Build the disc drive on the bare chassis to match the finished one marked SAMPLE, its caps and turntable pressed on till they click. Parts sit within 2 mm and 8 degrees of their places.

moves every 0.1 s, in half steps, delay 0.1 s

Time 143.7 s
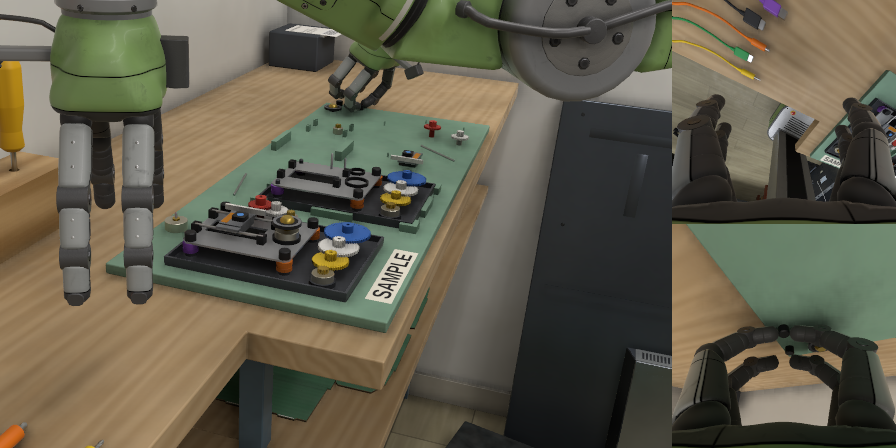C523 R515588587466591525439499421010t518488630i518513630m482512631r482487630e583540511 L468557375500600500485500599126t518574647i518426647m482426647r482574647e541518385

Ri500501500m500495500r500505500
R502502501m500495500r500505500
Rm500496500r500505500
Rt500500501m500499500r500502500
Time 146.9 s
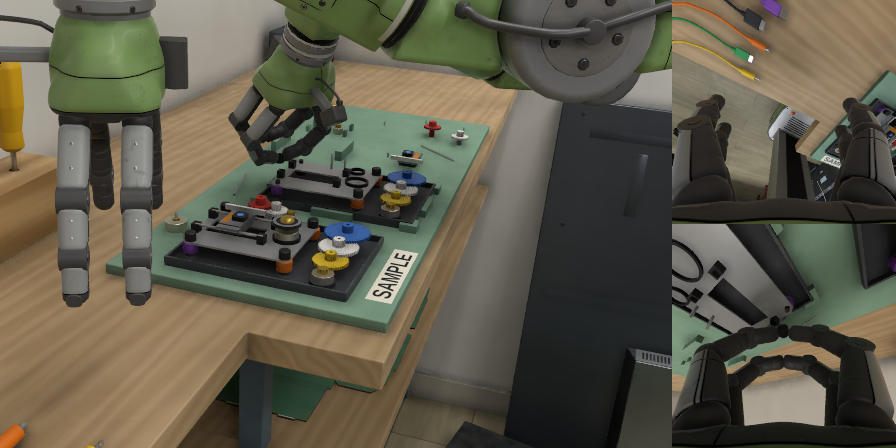C523 R487579481474591534421500439008t518488630i518512630m482505631r482493630e577542474 L468557375500600500485500599126t518574647i518426647m482426647r482574647e541518385

R503506500
hold
hold
hold
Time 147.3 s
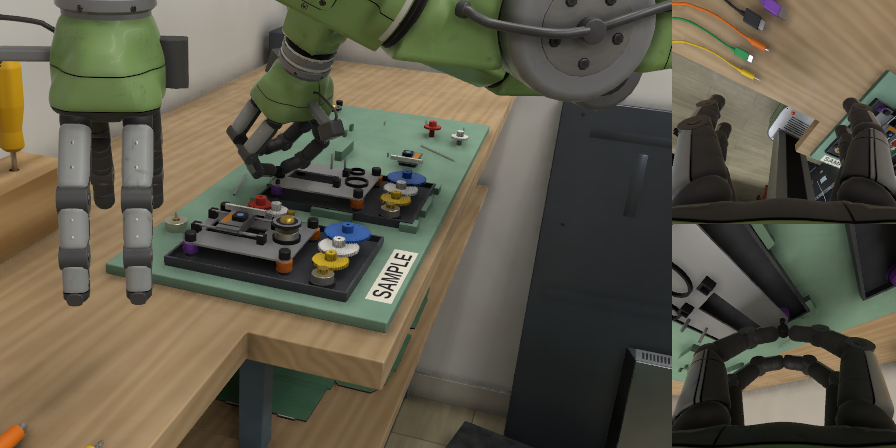C523 R487581480474591533421500439008t518488630i518512630m482505631r482493630e577542474 L468557375500600500485500599126t518574647i518426647m482426647r482574647e541518385

hold
hold
R503498502
hold
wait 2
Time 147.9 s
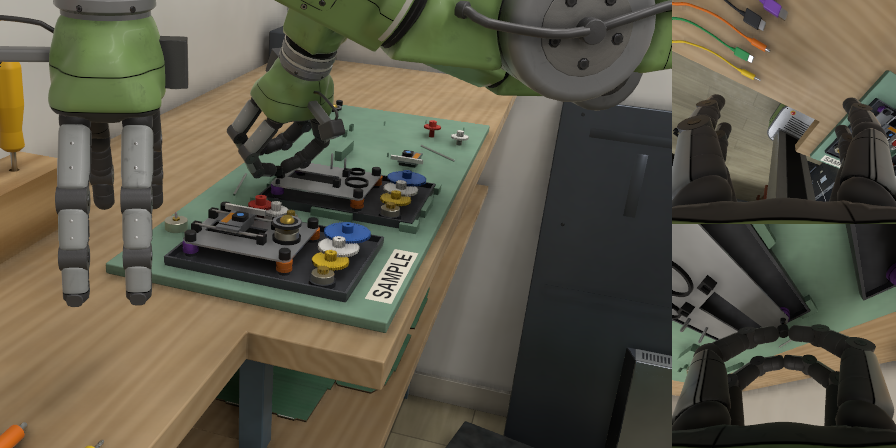C523 R487581481474591533421500439008t518488630i518512630m482505631r482493630e577542474 L468557375500600500485500599126t518574647i518426647m482426647r482574647e541518385

R502500501500484500500
R501500498500470500500
R500498497500464500500
R500498497500464500500
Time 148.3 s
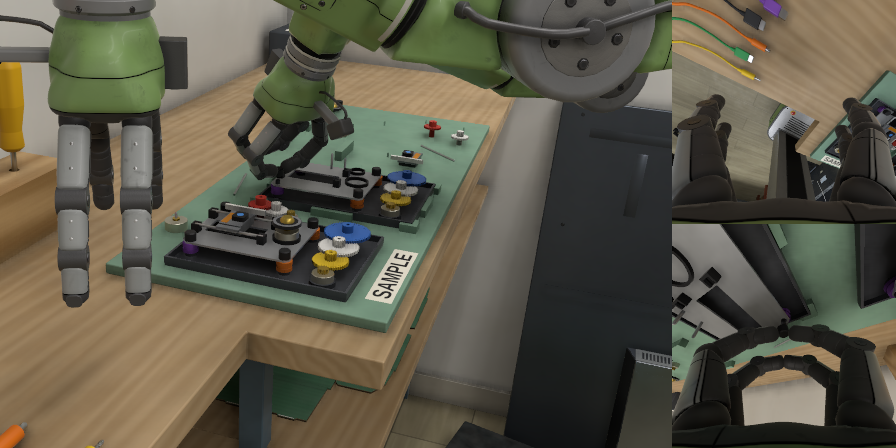C523 R486581480468591528434500425008t518488630i518512630m482505631r482493630e580543476 L468557375500600500485500599126t518574647i518426647m482426647r482574647e541518385

R500498497500464500500
R500498497499464502500
R500500497499464502500
R500500497500464500500
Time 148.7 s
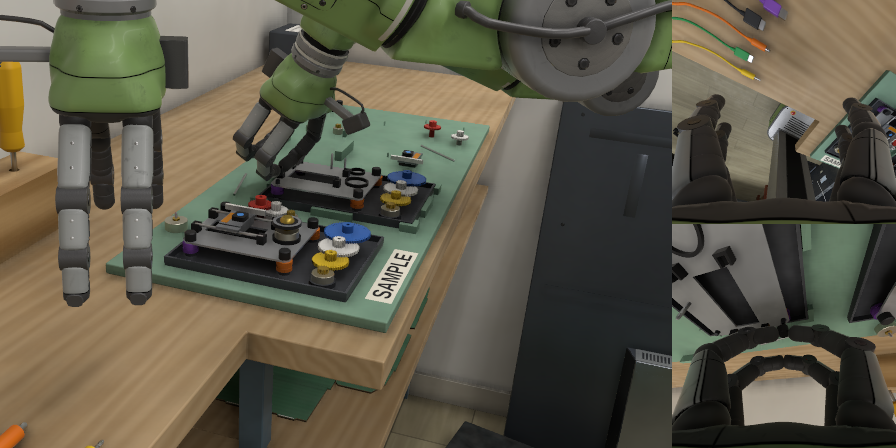C523 R486581479462591518456500410008t518488630i518512630m482505631r482493630e583544477 L468557375500600500485500599126t518574647i518426647m482426647r482574647e541518385

R501498496500462500500
R502498497498464499500
R502500497498464499500
R502500497500464500500
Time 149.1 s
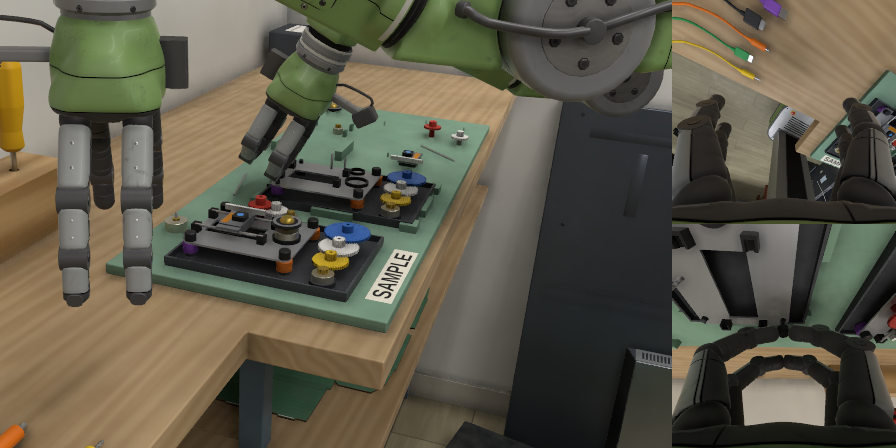C523 R485581477459591506483499401008t518488630i518512630m482505631r482493630e585545479 L468557375500600500485500599126t518574647i518426647m482426647r482574647e541518385

R502498497499464502500
R502498497499464502500
R502498497500464500500
R502498497498464499500
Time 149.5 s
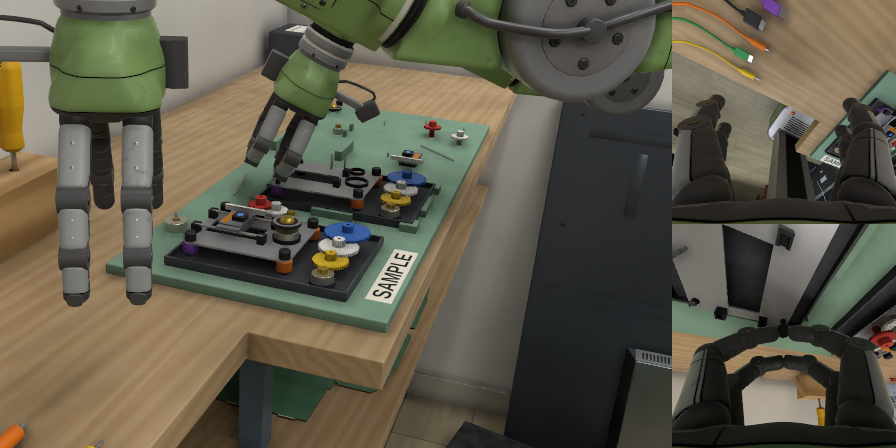C523 R485581476459591495511499401008t518488630i518512630m482505631r482493630e586545480 L468557375500600500485500599126t518574647i518426647m482426647r482574647e541518385

R504498495498464499500
R504500495500464500500
R504500495500464500500
R504498498500464500500
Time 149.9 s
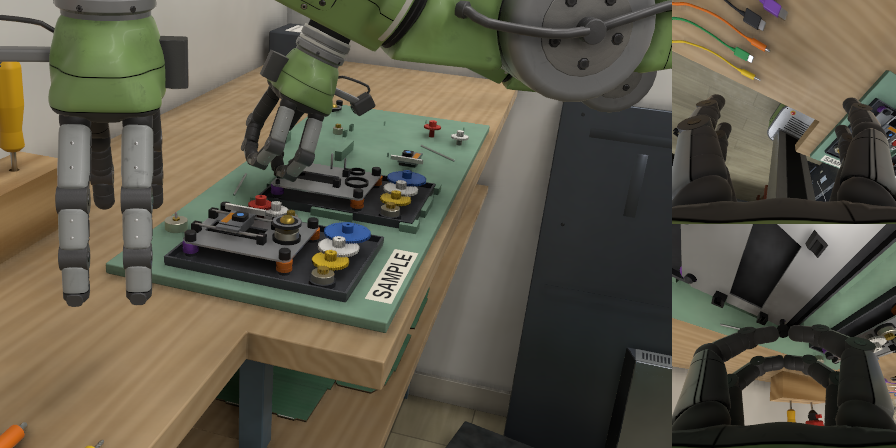C523 R486581475462591483538499407008t518488630i518512630m482505631r482493630e584544482 L468557375500600500485500599126t518574647i518426647m482426647r482574647e541518385

R505498497498464499500
R505498497498464499500
R504500498500464500500
R504498498499464502500
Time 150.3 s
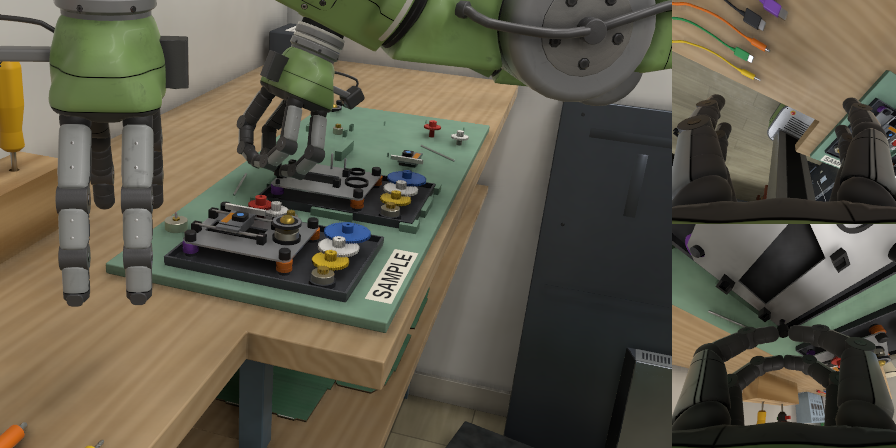C523 R486581473468591473562498421008t518488630i518512630m482505631r482493630e581542483 L468557375500600500485500599126t518574647i518426647m482426647r482574647e541518385

R507498498500464500500
R505498497500464500500
R505498497498464499500
R507500498498464499500
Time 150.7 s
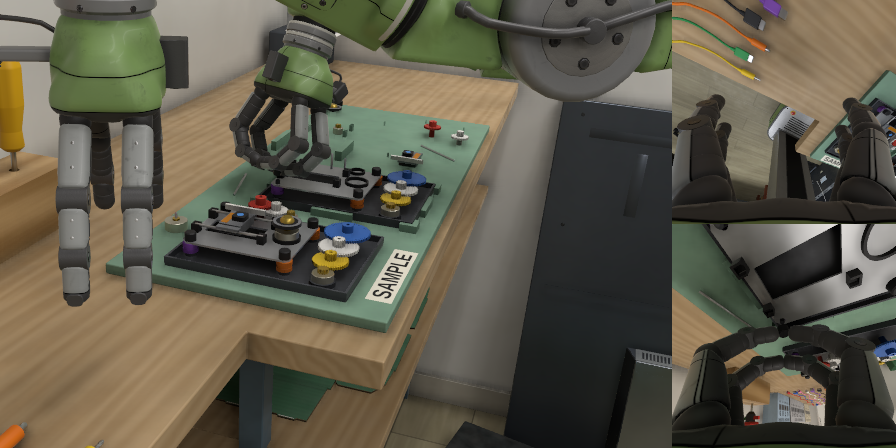C523 R487581472477591465581498442008t518488630i518512630m482505631r482493630e577540485 L468557375500600500485500599126t518574647i518426647m482426647r482574647e541518385

R506498499500464500500
R506498499500466500500
R506498499500478500500
hold
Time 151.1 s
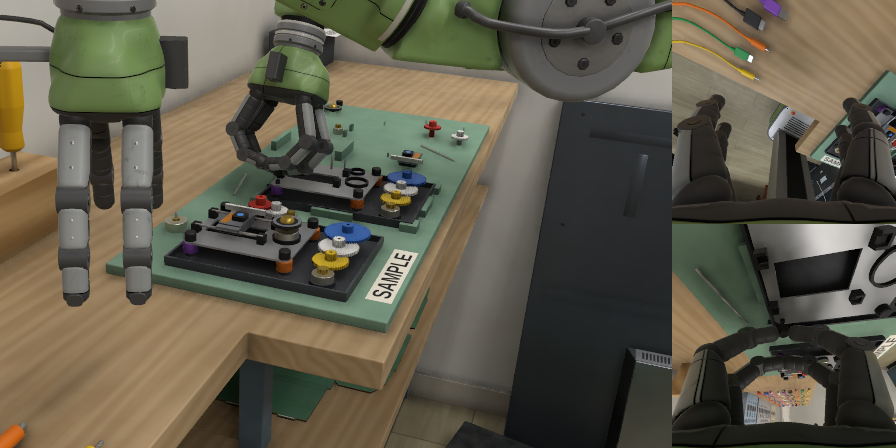C523 R488581472486591461592498462008t518488630i518512630m482505631r482493630e572538486 L468557375500600500485500599126t518574647i518426647m482426647r482574647e541518385

hold
R502502501500500497500
R502504501499500494500
R502506501
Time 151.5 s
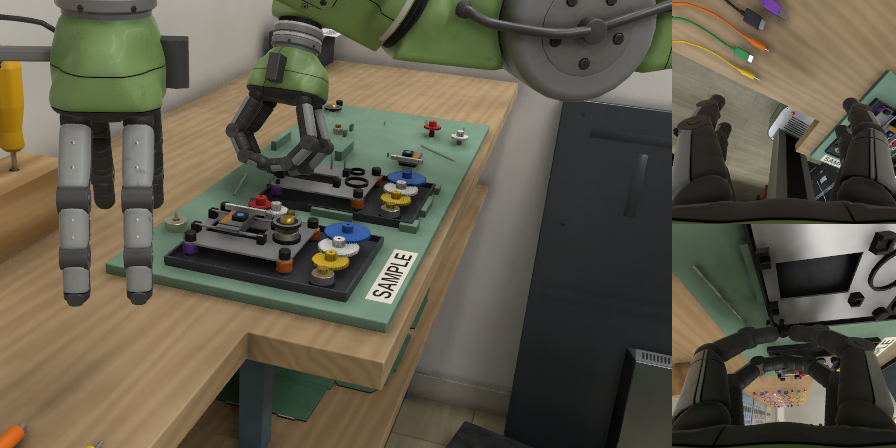C523 R488581472488591460593496462008t518488630i518512630m482505631r482493630e571537486 L468557375500600500485500599126t518574647i518426647m482426647r482574647e541518385

R502506501
R503504500
R503504500
R503504500
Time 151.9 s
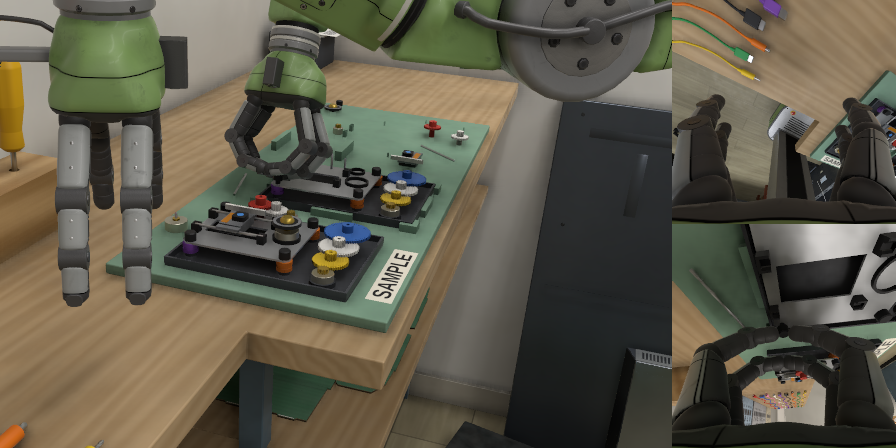C523 R488583472488591460593495462008t518488630i518512630m482505631r482493630e571538486 L468557375500600500485500599126t518574647i518426647m482426647r482574647e541518385

R502504501
hold
hold
hold
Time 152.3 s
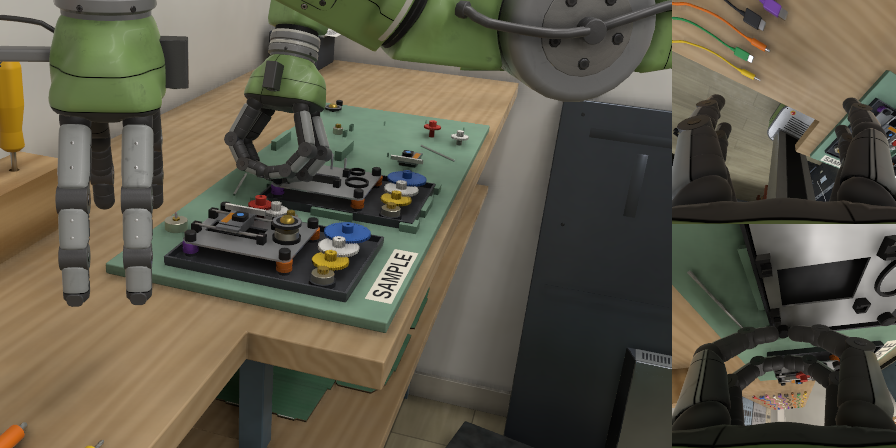C523 R488583472488591460593495462008t518488630i518512630m482505631r482493630e571538486 L468557375500600500485500599126t518574647i518426647m482426647r482574647e541518385

Rt500501500i500498499m500498499r500502499
Rt500501500i500499500m500499500r500501500
Rt500499500i500501500m500501500r500499500
Rt500498500i500502500m500502500r500498500
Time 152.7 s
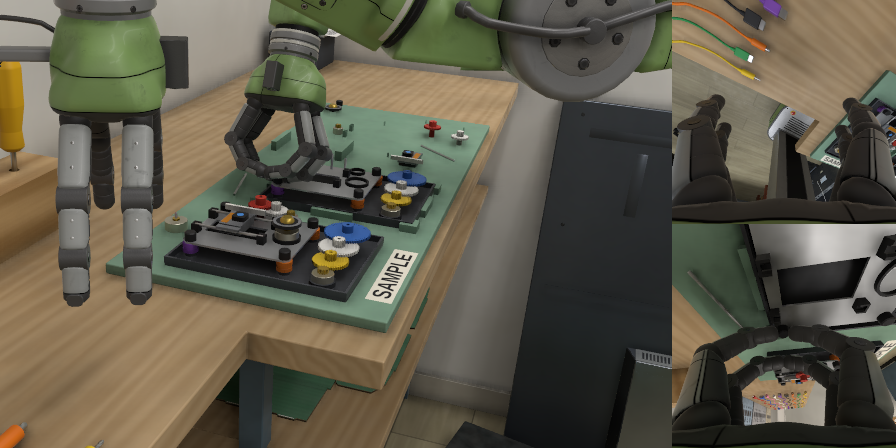C523 R488583472488591460592495462009t518487631i518513631m482506631r482492631e571538486 L468557375500600500485500599126t518574647i518426647m482426647r482574647e541518385

Rt500497500i500503500m500503500r500497500
Rt500497500i500503500m500503500r500497500
Rt500497500i500503500m500506500r500494500
Rt500499500i500501500m500508500r500494500
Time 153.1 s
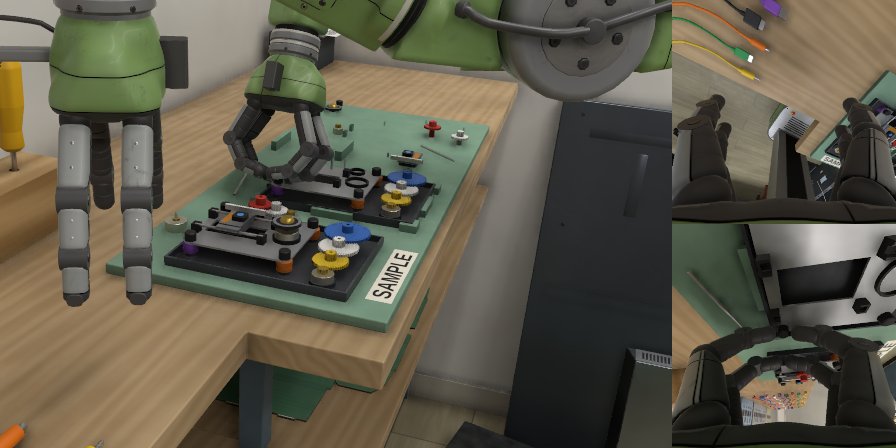C523 R488583472488591460592495462016t518484631i518516631m482509631r482489631e571538486 L468557375500600500485500599126t518574647i518426647m482426647r482574647e541518385

hold
hold
R503496500
R501490498
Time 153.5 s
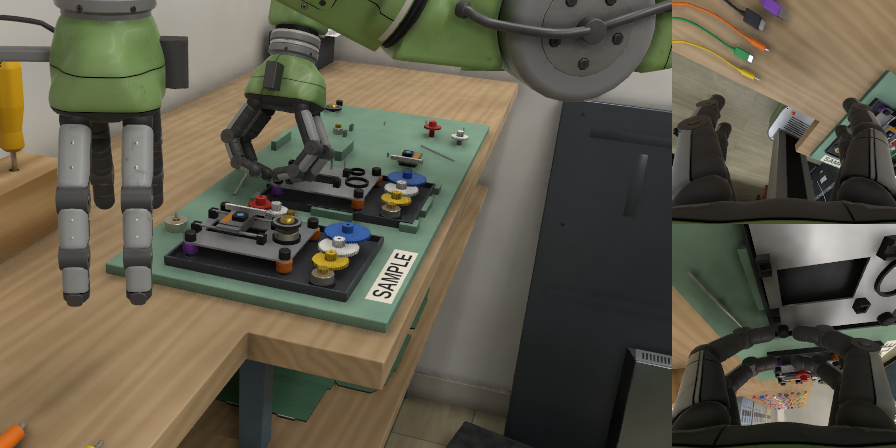C523 R488583472488591460592495462016t518484631i518516631m482516631r482484631e571538486 L468557375500600500485500599126t518574647i518426647m482426647r482574647e541518385

R501490498t500506500i500495500m500495500r500505500
R503494500
Rt500506500i500495500m500495500r500505500
Rt500501500i500495500m500494500r500505500
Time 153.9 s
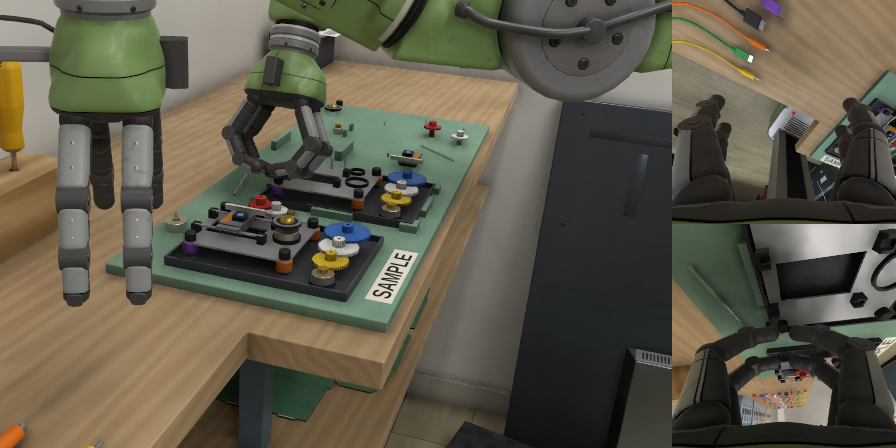C523 R488582472488591460593496462007t518489631i518512631m482512631r482488631e571538486 L468557375500600500485500599126t518574647i518426647m482426647r482574647e541518385

Rt500499500i500495500m500494500r500505500
Ri500500499m500494500r500505500
Rt500500499i500499499m500498499
Rt500504498i500496498m500497497r500503498
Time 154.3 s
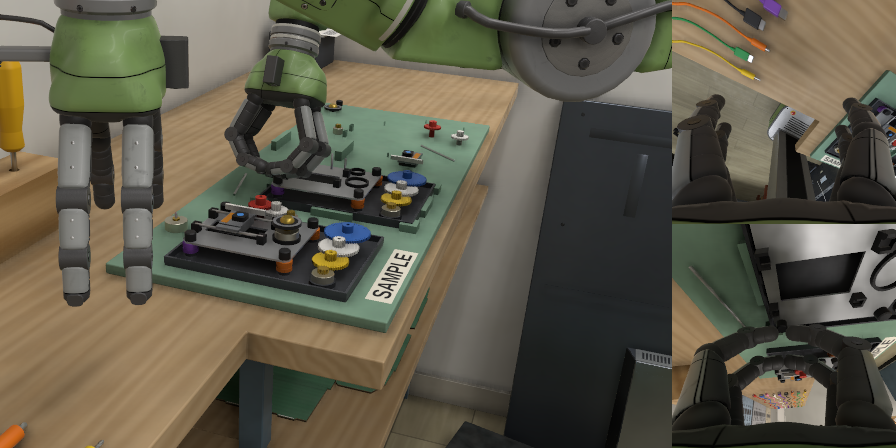C523 R488582472488591460592495462007t518488631i518510630m482507631r482493631e571538486 L468557375500600500485500599126t518574647i518426647m482426647r482574647e541518385

Rt500505497i500492496m500494495r500506495
Rt500507496i500490494m500491494r500508494
R502502501m500492495
R502506501i500489494
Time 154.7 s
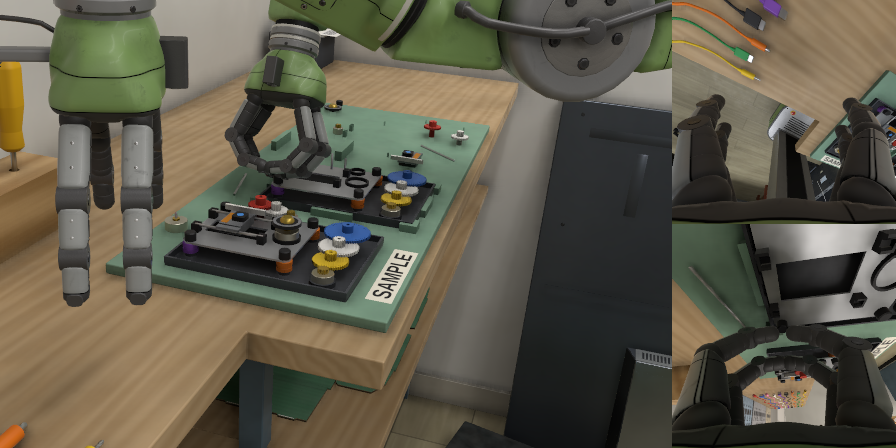C523 R488582472488591460592495462006t518488631i518510631m482506629r482494629e571538486 L468557375500600500485500599126t518574647i518426647m482426647r482574647e541518385

R503510500
R503512500
R503514500
hold
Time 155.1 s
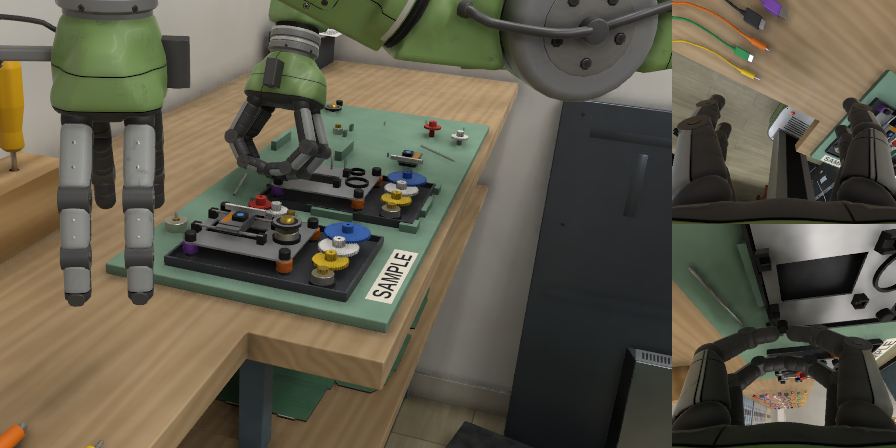C523 R488583472488591461592496462007t518488630i518511630m482506629r482494629e571538486 L469557375500600500485500599126t518574647i518426647m482426647r482574647e541518385

R504508501
R504504501
R502500501
R503496500
R504494501
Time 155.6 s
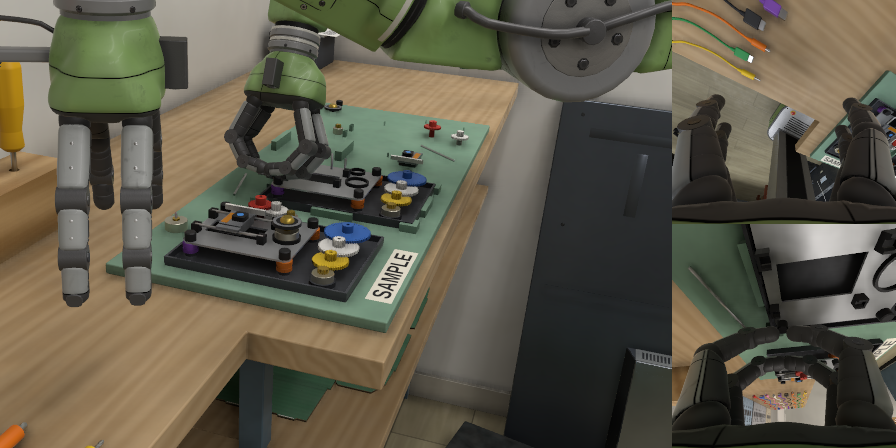C523 R488582472489591461592495462006t518488630i518511630m482506629r482494629e571538486 L468557375500600500485500599126t518574647i518426647m482426647r482574647e541518385

hold
R502498501
hold
R502500501t500504498i500494497m500496498r500504498
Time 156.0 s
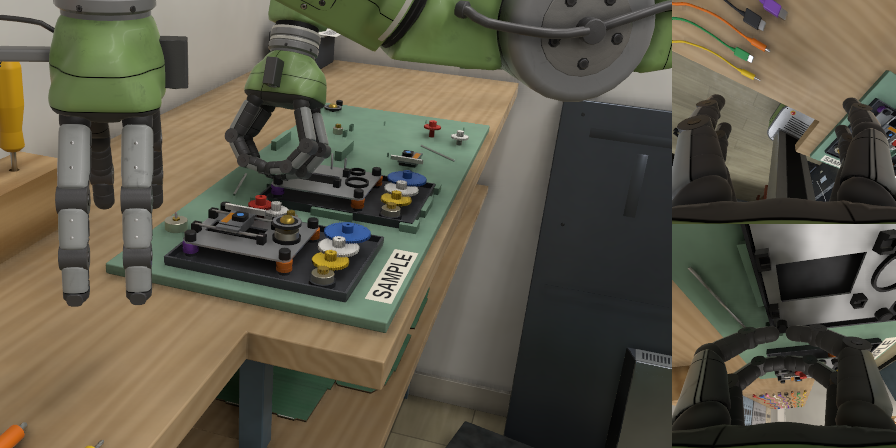C523 R488582472488591460592495462006t518488631i518510631m482506629r482494629e571538486 L468557375500600500485500599126t518574647i518426647m482426647r482574647e541518385

Rt500499500i500499500m500499500r500501500
Ri500501500m500501500r500499500
Rt500498500i500502500m500502500r500498500
Rt500497500i500503500m500502499r500498499
Rt500497500i500504500m500503500r500497500
R503498500t500497500i500505500m500507500r500493500
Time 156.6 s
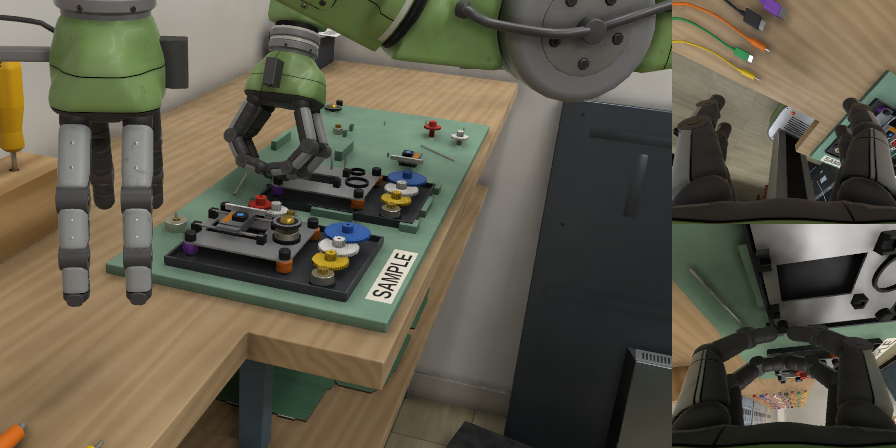C523 R488582472488591460592495462011t518486631i518512631m482508629r482492629e571538486 L468557375500600500485500599126t518574647i518426647m482426647r482574647e541518385

Rm500507501r500493501
Ri500502500m500506501
Rt500501500
Rt500501500
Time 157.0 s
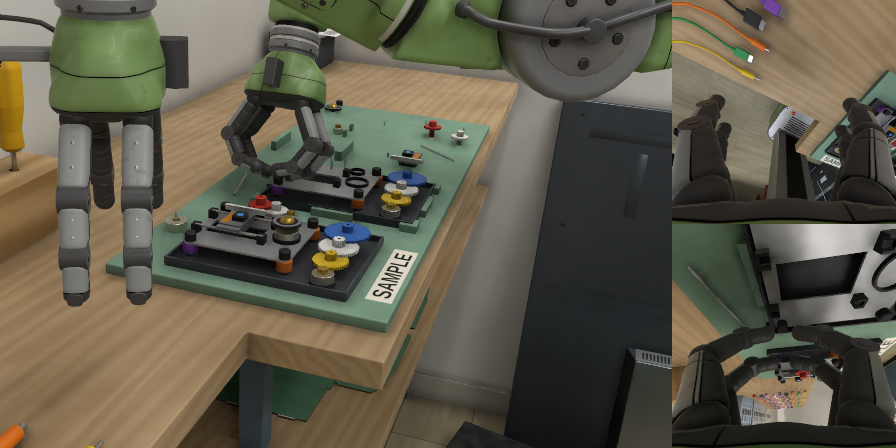C523 R488582472488591460592495462017t518483631i518516631m482515630r482485630e571538486 L468557375500600500485500599126t518574647i518426647m482426647r482574647e541518385

hold
hold
R504478508500508500500t500498500i500501500m500502500r500498501
R504460518500518500500
R504462537503528500500r500498500
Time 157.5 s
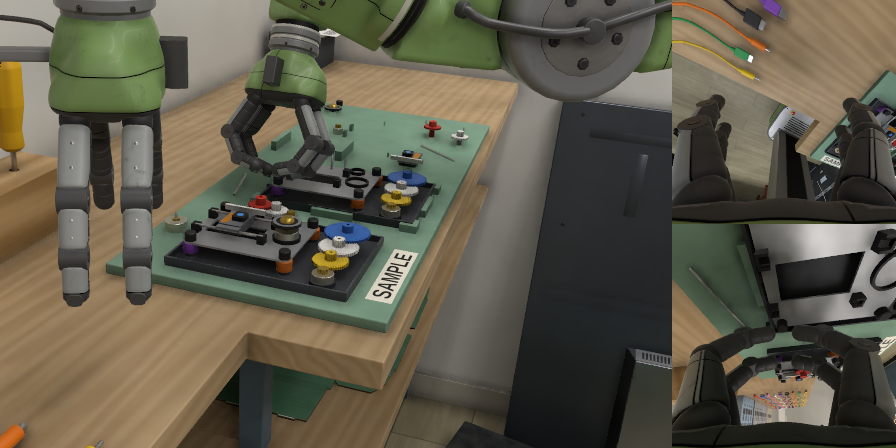C523 R488579473487591461591495458017t518483631i518516631m482516631r482484631e572537486 L468557375500600500485500599126t518574647i518426647m482426647r482574647e541518385

R508478555503534500500r500499500
R508488565503534500500
R508496567501534498500
R508498567501536498500
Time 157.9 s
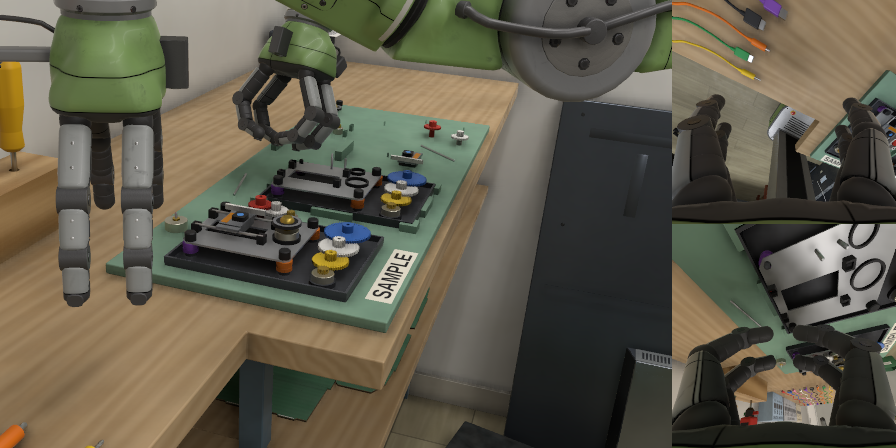C523 R489575485478592467578496437019t518482631i518517631m482517631r482483631e576538489 L468557375500600500485500599126t518574647i518426647m482426647r482574647e541518385

R508500567504536498500
R508500567504536498500
R509500566501536498500
R511500567501536498500
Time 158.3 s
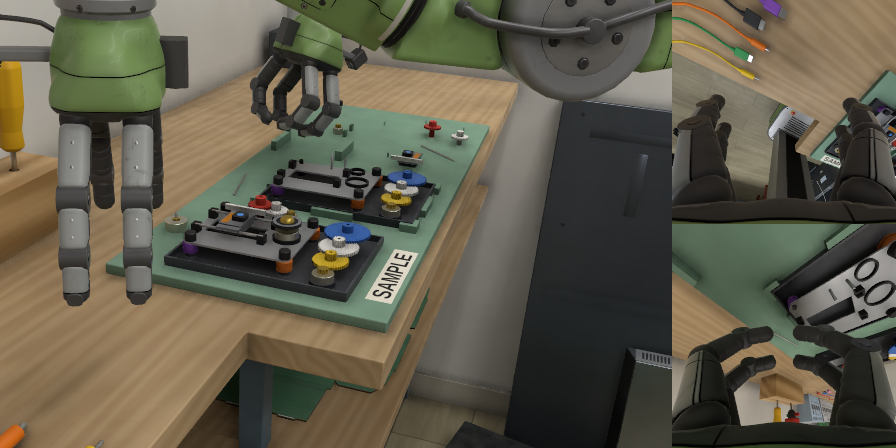C523 R490575500471593475557496418019t518482631i518517631m482518631r482483631e579540491 L468557375500600500485500599126t518574647i518426647m482426647r482574647e541518385

R509500569504536498500
R509498569504536498500
R509498569501536498500
R509500569501536498500
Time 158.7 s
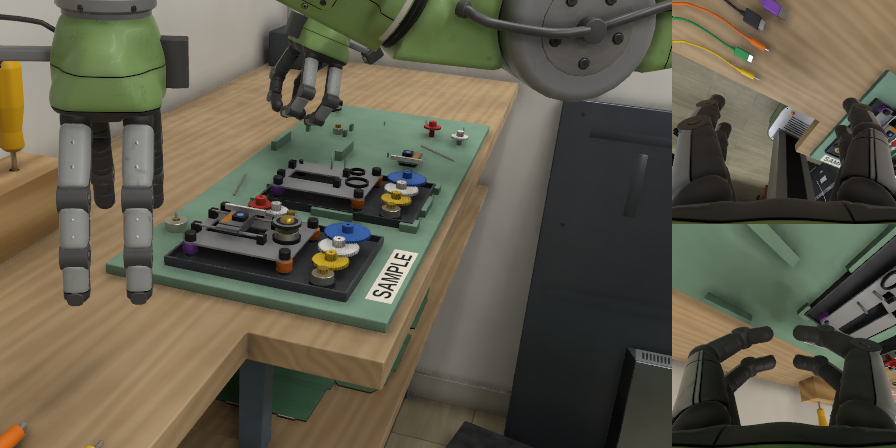C523 R492575515467593485533497406019t518482631i518517631m482518631r482483631e580540494 L468557375500600500485500599126t518574647i518426647m482426647r482574647e541518385

R511500567502536497500
R512498568502536497500
R512498568501536498500
R512500568501534498500
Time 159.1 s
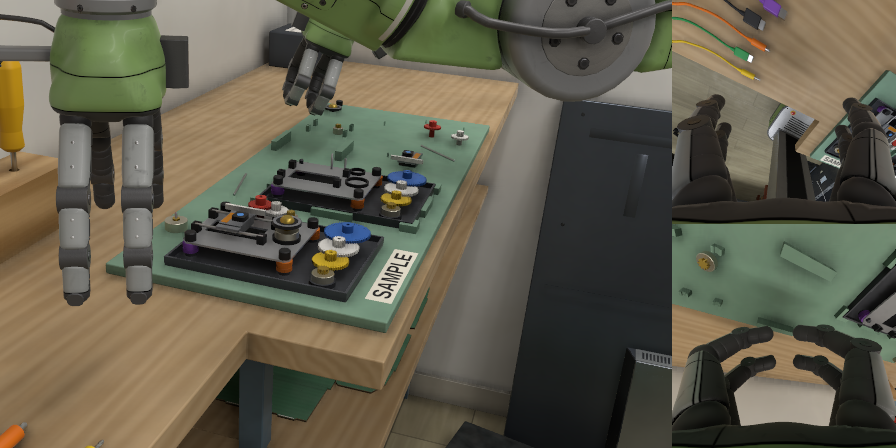C523 R495575531466594495506497400019t518482631i518517631m482518631r482483631e579540497 L468557375500600500485500599126t518574647i518426647m482426647r482574647e541518385

R511500567502534497500
R512500568502536497500
R512498568501538498500
R513498567501536498500
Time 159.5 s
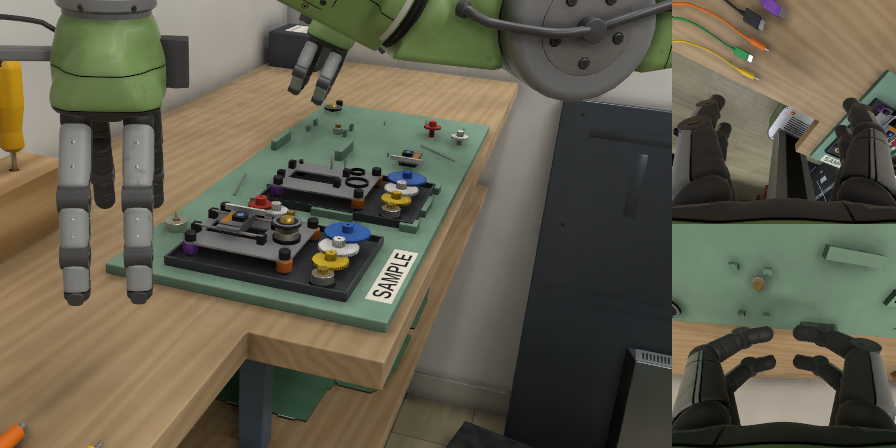C523 R497576546468595504478497402019t518482631i518517631m482518631r482483631e577538502 L468557375500600500485500599126t518574647i518426647m482426647r482574647e541518385

R513498567502534497500
R515498568500536497500
R513500567500536497500
R513498567501536498500
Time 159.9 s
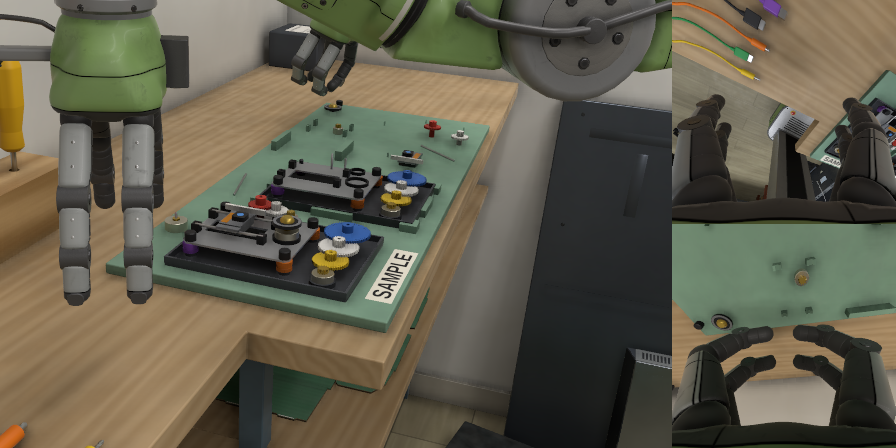C523 R500576562472595512453497412019t518482631i518517631m482518631r482483631e575536508 L468557375500600500485500599126t518574647i518426647m482426647r482574647e541518385

R515498568501536498500
R515500568500536497500
R516502566500536497500
R516504564500536497500
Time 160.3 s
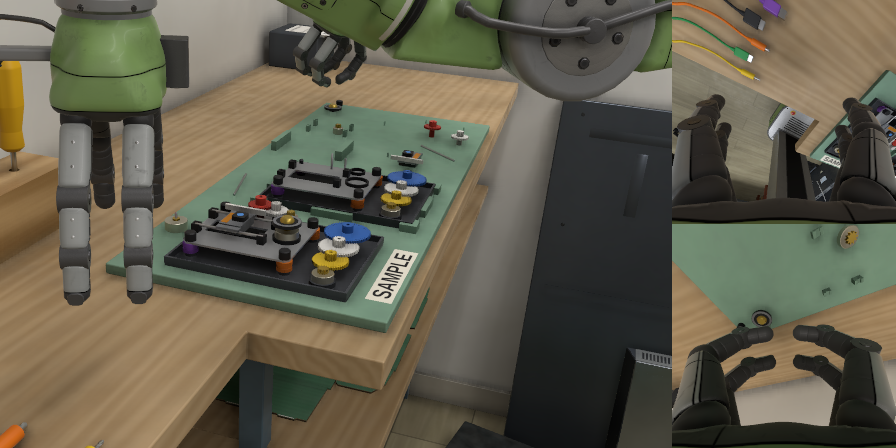C523 R503576577479596518431498428019t518482631i518517631m482518631r482483631e571532515 L468557375500600500485500599126t518574647i518426647m482426647r482574647e541518385

R516510564500536497500
R514520560501536498500
R513530551500534500500
R511536531500528500500
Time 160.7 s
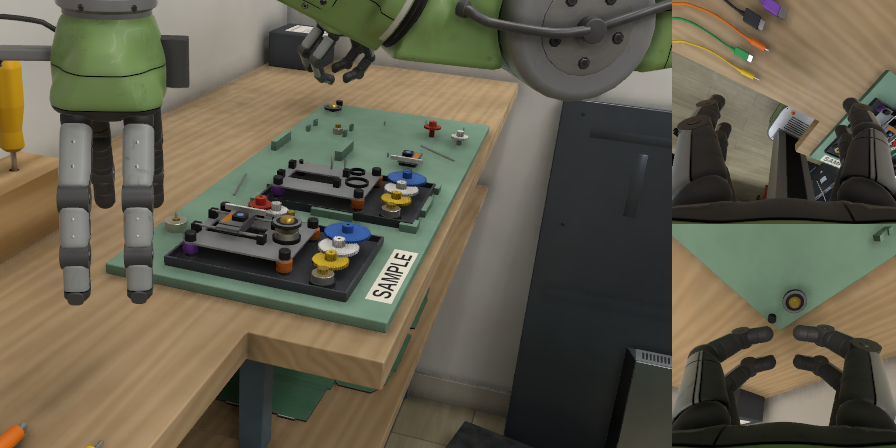C523 R506580591486596522414499450019t518482631i518517631m482518631r482483631e568528522 L468557375500600500485500599126t518574647i518426647m482426647r482574647e541518385

R506536515500520500500
R503522502500510500500
hold
hold
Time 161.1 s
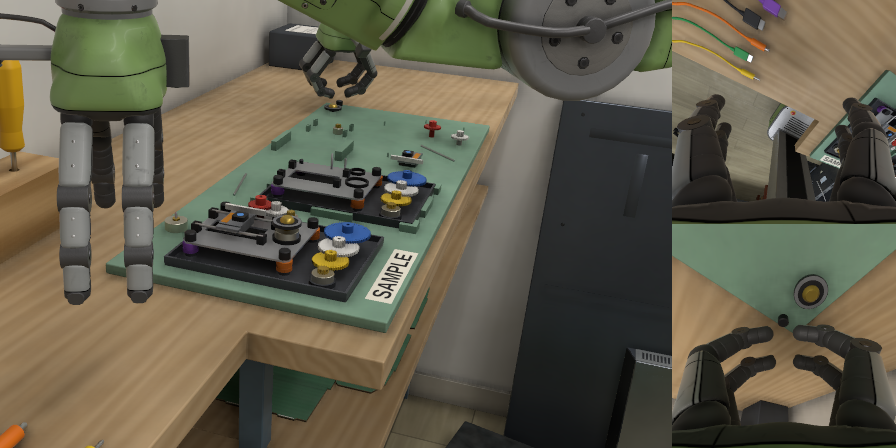C523 R507586594489597523408499461019t518482631i518517631m482518631r482483631e567528523 L468557375500600500485500599126t518574647i518426647m482426647r482574647e541518385

hold
hold
R503500500
R503504500
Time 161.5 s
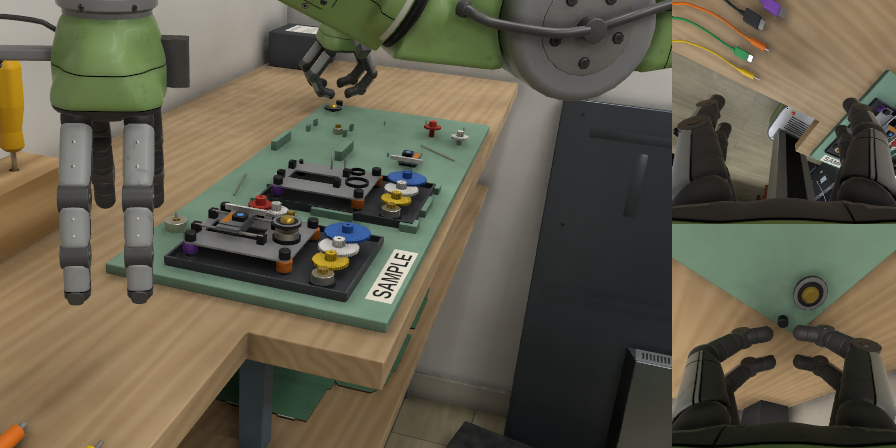C523 R507586594489597523408499461019t518482631i518517631m482518631r482483631e567528523 L468557375500600500485500599126t518574647i518426647m482426647r482574647e541518385

R502508497
R502512494
R501512496
R501508498
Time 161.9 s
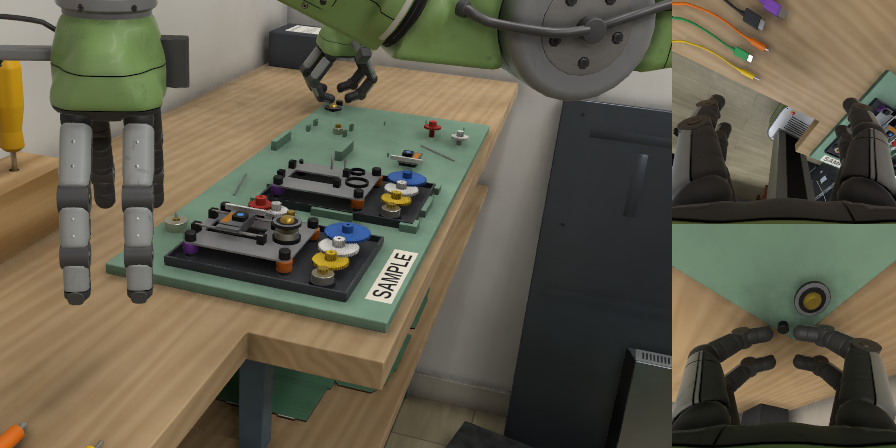C523 R508589594489597523408499461019t518482631i518517631m482518631r482483631e567529523 L468557375500600500485500599126t518574647i518426647m482426647r482574647e541518385

R501504498
R503502500
Rt500503500i500497500m500497500r500503500
Rt500505500i500495500m500495500r500505500
hold
Rt500504500i500495500m500495500r500505500
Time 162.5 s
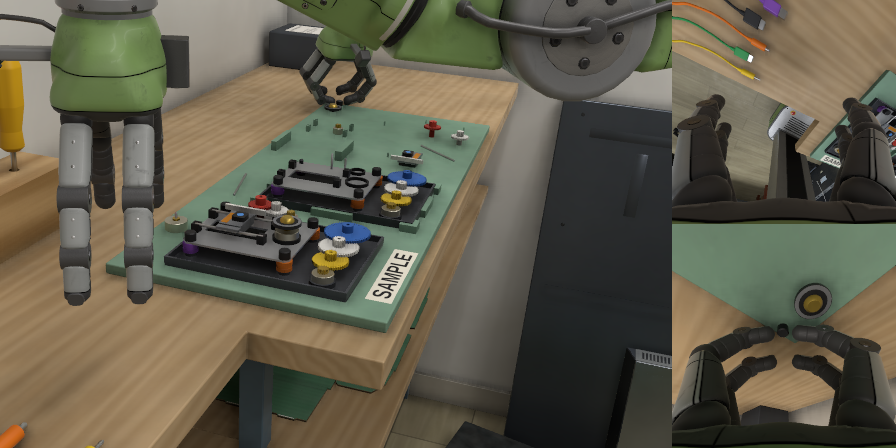C523 R508589594489597523408499461013t518486630i518514631m482515631r482486631e567529523 L468557375500600500485500599126t518574647i518426647m482426647r482574647e541518385

Rt500503500i500495500m500495500r500505500
Rt500498500i500499500m500495500r500505500
Rm500495500r500505500
Ri500501500m500495500r500505500
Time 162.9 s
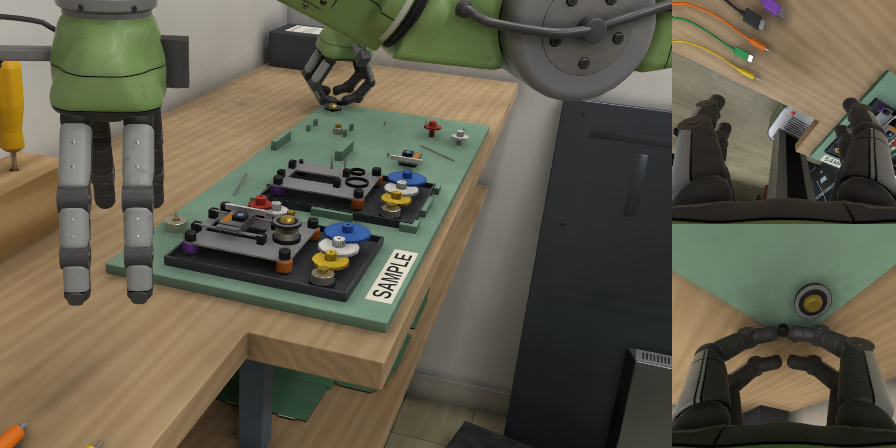C523 R508589594489597523408499461010t518487631i518512631m482509631r482491631e567529523 L468557375500600500485500599126t518574647i518426647m482426647r482574647e541518385

Rt500501500i500498499m500499499r500501499
Rt500503500i500496499m500498498r500502498
R501498498
R501484496500498500500
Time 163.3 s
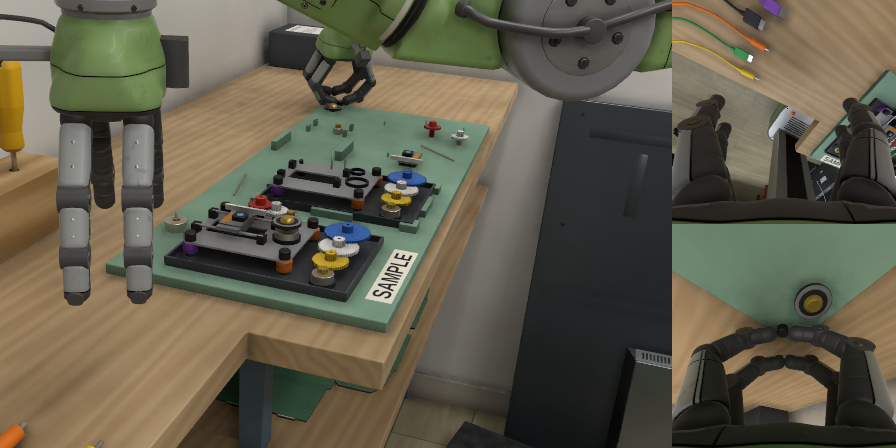C523 R508589594489597523408499461009t518487630i518511630m482507630r482493630e567529523 L468557375500600500485500599126t518574647i518426647m482426647r482574647e541518385

R499466492500492500500t500503499i500496499m500498499r500502499
R496452476502480501500
R494450457502470501500
R491460437500466500500
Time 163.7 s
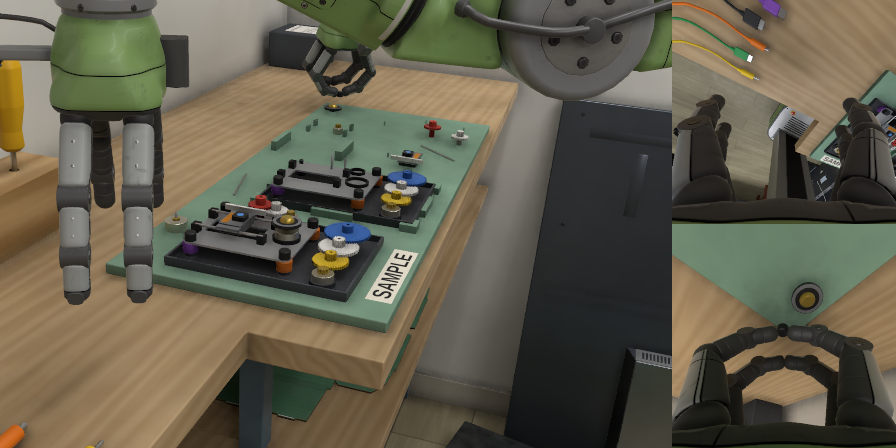C523 R507582590487596523413499451008t518487631i518511631m482507630r482493630e569530520 L468557376500600500485500599126t518574647i518426647m482426647r482574647e541518385

R487472423498464499500
R488486419500464497500
R487494416500464500500
R486498415500464500500
